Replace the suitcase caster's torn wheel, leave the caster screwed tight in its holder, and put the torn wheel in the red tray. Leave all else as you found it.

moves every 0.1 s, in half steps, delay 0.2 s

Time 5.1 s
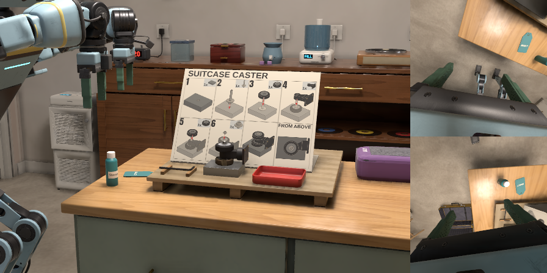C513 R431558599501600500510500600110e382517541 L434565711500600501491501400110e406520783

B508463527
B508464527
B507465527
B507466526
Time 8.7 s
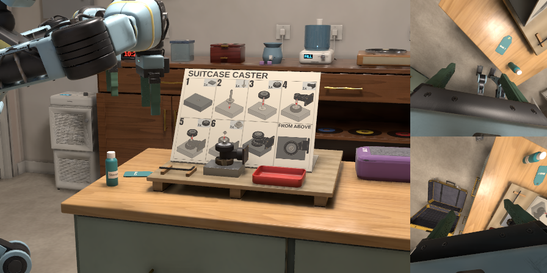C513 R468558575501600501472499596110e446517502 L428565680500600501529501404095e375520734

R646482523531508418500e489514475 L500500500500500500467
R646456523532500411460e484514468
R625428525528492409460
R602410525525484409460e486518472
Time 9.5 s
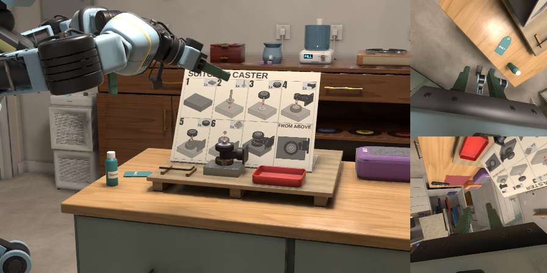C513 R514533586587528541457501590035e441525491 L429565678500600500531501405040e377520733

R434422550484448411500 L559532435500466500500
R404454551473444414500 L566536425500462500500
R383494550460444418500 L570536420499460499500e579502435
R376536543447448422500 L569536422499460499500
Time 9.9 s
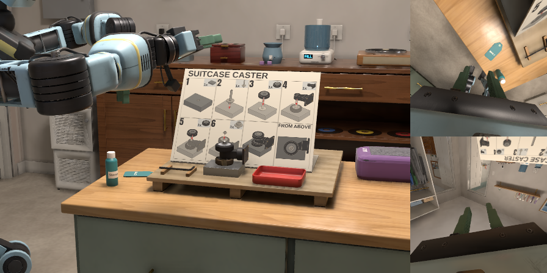C513 R501516596568483571441544567035e438533485 L441572665499600501553501415040e392521723

R386574530437454427500 L569536422501460499500
R402606513430460434500 L572538422501460499500
R429614498433470445500 L565534429499464499500
R457598486445482456500 L551528443499470499500e539512438
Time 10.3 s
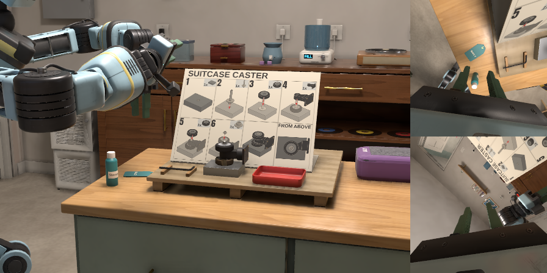C513 R480527603535490593459588525035e433537480 L455579650499600501573501432040e404523711

R477584480453490465500e486452492 L544522453499474499500e528506446
R487576476456494471500e490452499 L539518457500478497500
R496564476462498476500e492446500 L531516466500484497500
R503548477472500480500e493442507 L521512476499488499500
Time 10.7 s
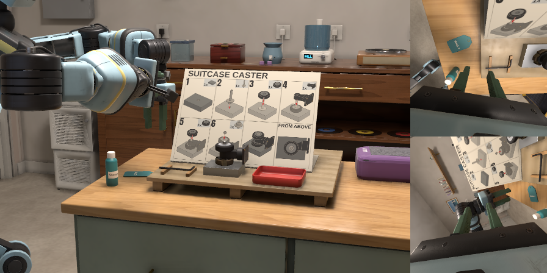C513 R471548600525518595488598484035e429529476 L466585638499600500587501450040e414525696

R506534480479500485500e494454506 L517508483500490500500
R506532480479500487500e493496493 L517508483500492500500
R508532477479502487500e493530487 L515510482500492500500
R511530477480504486500 L515506482499490499500
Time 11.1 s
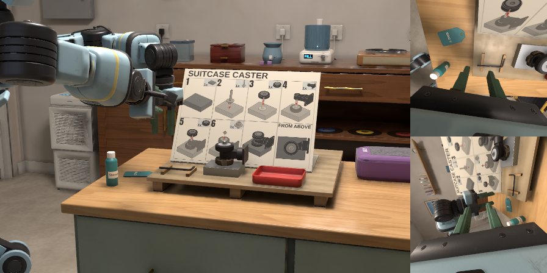C513 R472558595528534590502593464035e428518477 L471588632499600500591501458040e417527688

R508530480482504487500 L514508483500490500500
R508530477480502486500e494522492 L517508483500490500500
R521542459469506478500e490534484 L518510479500490500500
R532550442460510469500e486530483 L520512477501490499500
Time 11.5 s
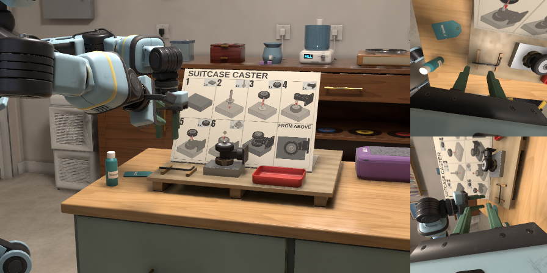C513 R474565590535545582511585449035e426525474 L474589628499600500594501466040e420529681

R527534453470510476500 L514508486501492499500
R510512482
hold
L500500500
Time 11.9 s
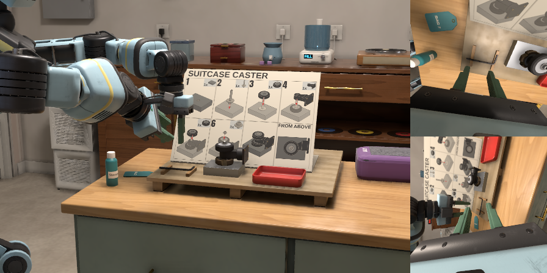C513 R479572581547554570520571432035e424529472 L477591625500600501596500471040e421530676

hold
hold
L499506499500532500480
L497512500500568500500
L497516500500588500500e500510503
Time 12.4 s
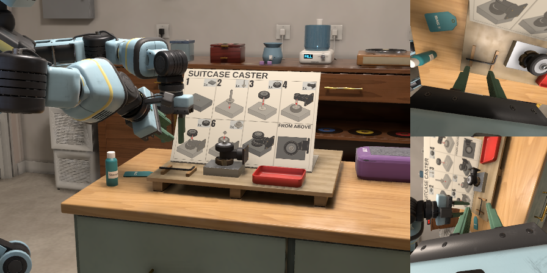C513 R479572581547554570520571432035e424529472 L477591625500600501595500468039e421530676

L497518500500598500500e499510504
L499522499500604500500e500514500
L500526500500606500500e499514501
L499532501499606499500e501516501
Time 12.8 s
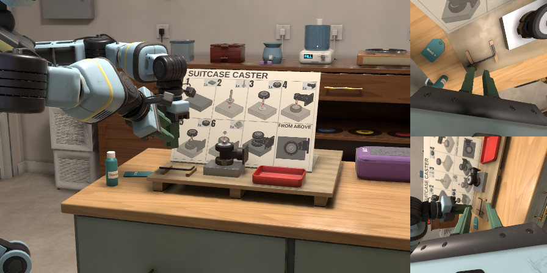C513 R479572581547554570520571432035e424529472 L477596625500600500545500411020e421534677

L497538500500598500500
L497538500500570500500
L499534499500538500500
L500522500500516500500
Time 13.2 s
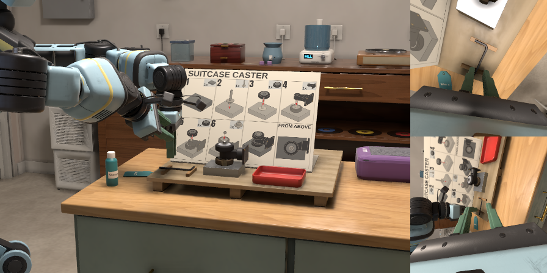C513 R479572581547554570520571432035e424529472 L476602625500600500482500402020e421537677

hold
L500500500
hold
L500502500
L500512500500498500500
L500522500501496499500
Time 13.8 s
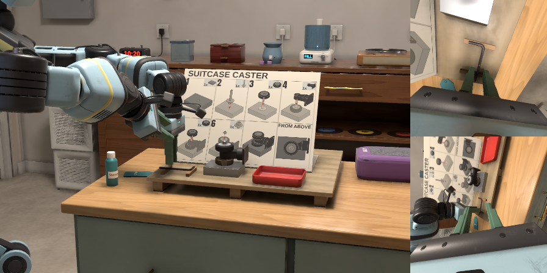C513 R479572581547554570519571432035e424529472 L476606625500600500471500404020e421540677

L500524500
L500522500
L500514500
hold
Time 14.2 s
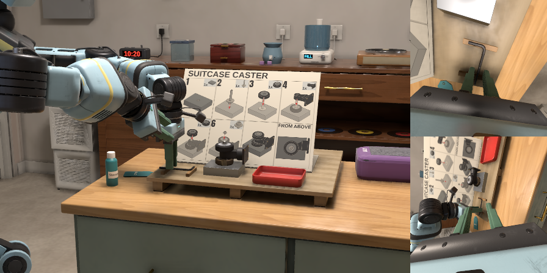C513 R479572581547554570519571432035e424529472 L476610625500600500473500404020e421542676

hold
L500500500500500500480
hold
hold
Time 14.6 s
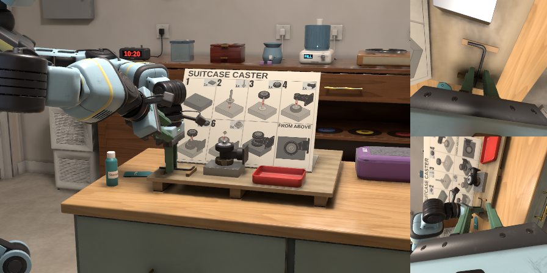C513 R479572581547554570519571432035e424529472 L476611625500600500473500404020e421543676

hold
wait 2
L500486500
R500500503 L500468500
R496498513 L500446500e501466504
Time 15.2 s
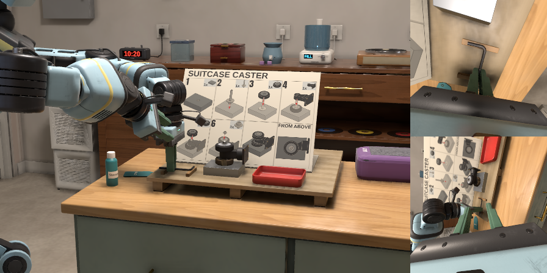C513 R479572581547554570519571432035e424529472 L476611625500600500473500404005e421543676

R492498528 L500426500e501456504
R485498550 L499410501497498500500e497454514
R479496569 L493406501493494499500e493454524
R476494584497500500500 L476418502479486496500e485464555
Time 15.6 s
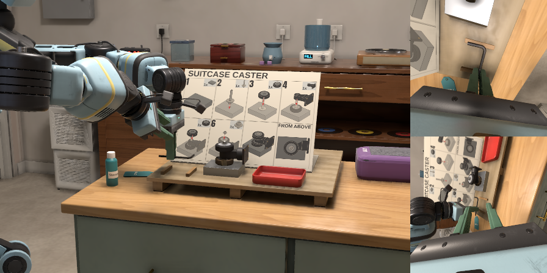C513 R478572584547554570520571433035e426528474 L476600624501600500473500404005e421536677

R475492588 L459438502463476495500
R474496589500500500500e561498580 L442460505446464495500
R475496588e556496583 L432474503436458496500
R476494584e549496585 L426482503431458502500
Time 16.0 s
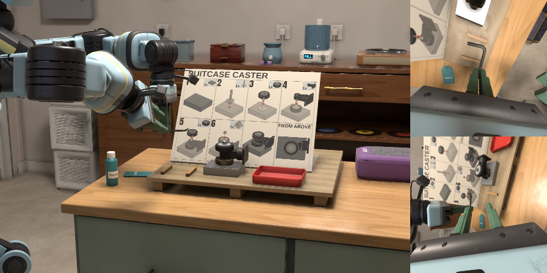C513 R473571601547555570519570432035e439527487 L471583625505599486483486402005e417529689

R476492578e541500580 L429484503431460505500
R483496559e529496562 L443488503443470506500
R489498537e516496541 L460492503460482506500
R496498516e507498516 L482494499480492503500
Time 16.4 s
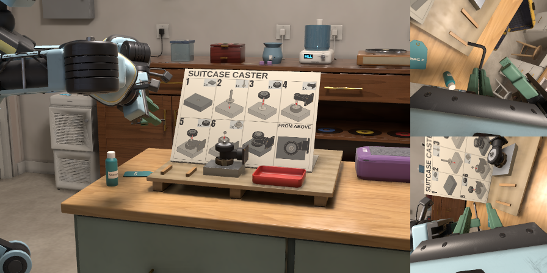C513 R468570619547554570519571432035e450526505 L457578625517581444512442419005e400541717

L494504500494498503500
hold
hold
R499508513499500499486
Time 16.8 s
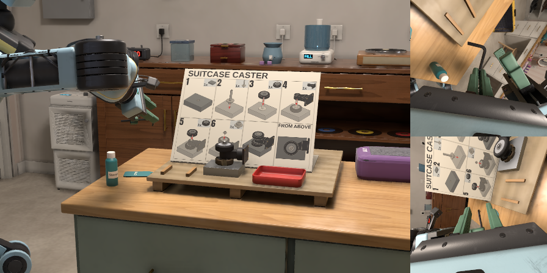C513 R466570624547554570519571432035e452526511 L451577626520571432520429432005e393546723

R497518525
R495524531 L500500500
R492528531
R493526527501498499500
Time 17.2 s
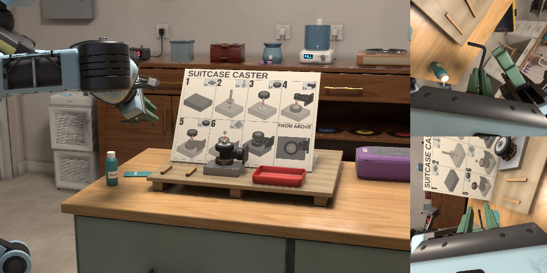C513 R466571627547555569520570431021e453527514 L451577626520571432520429432005e393546723

R494520520e506514523
R497512511e503504517
hold
hold
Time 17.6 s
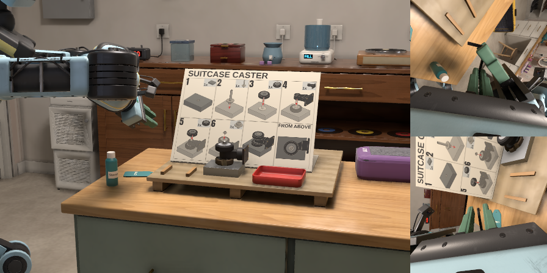C513 R464577633547554570520570432021e455532520 L451577626520571432520429432005e393546723

hold
R499500499500500500480
hold
R500500500
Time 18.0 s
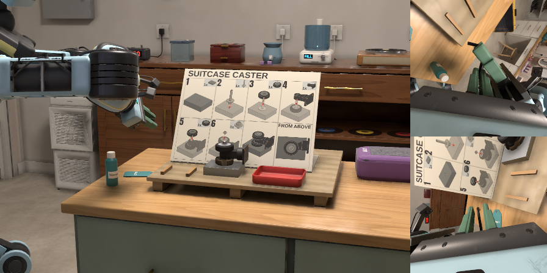C513 R464577633547554570521570432013e456532521 L451577626520571432520429432005e393546723

hold
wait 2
L500500500500500500510
L500500500500500500509
hold
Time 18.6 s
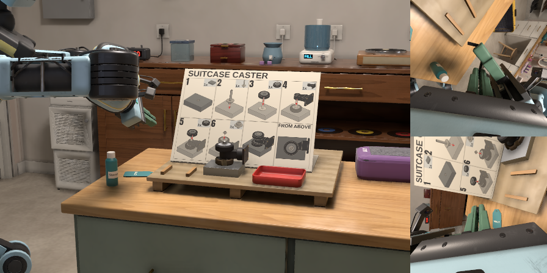C513 R464577633547554570520570432005e456532521 L451577626520571432520429432005e393546723

hold
L499496504
L496486513
L494480525501500501500
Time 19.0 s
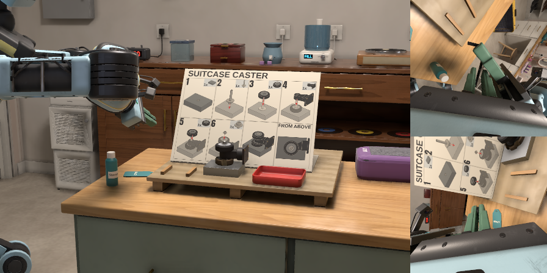C513 R464577633547554570521570432005e456532521 L451577626520571432520429432014e393546723

L497482537507500501500
R507500499497502500500 L506496551520500506500
R521500496491504497500 L517514571537500511500
R544502493482506493500 L523526588551500517500e520450486
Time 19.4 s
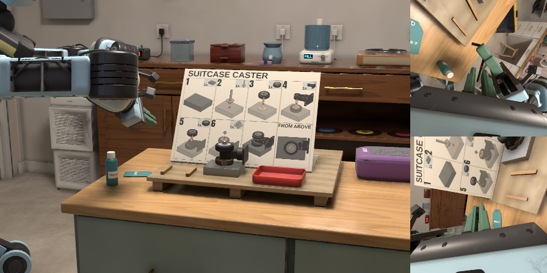C513 R465577633547554569520570431005e456532521 L451574634519576437521435427014e390542726

R571502488472508492500 L526530599559500517500e527446479
R588502485463510492500e500442537 L527530600559500517500e528452474
R593502483459510490500e497442545 L525530600558500518500e518474482
R593498483458510489500e495448554 L522520583550500512500e525470472
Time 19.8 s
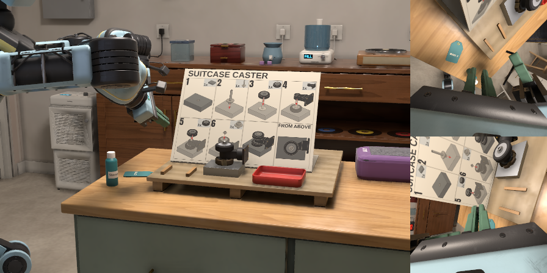C513 R479578631554564555520554418005e456523526 L456580654508596472527471408014e395532721

R595500481458510492500 L516516558537500511500
R595498481458510495500 L510506532521500507500
R592498481458508495500 L503504514
R581504484462506496500
